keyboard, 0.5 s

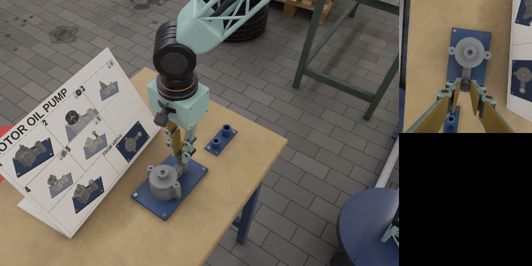R -46 767 562, 0 100 0, -80 0 60, 24. Camera 862, 0 77 63, 100 0 0

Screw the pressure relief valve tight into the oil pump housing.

> e45 x24
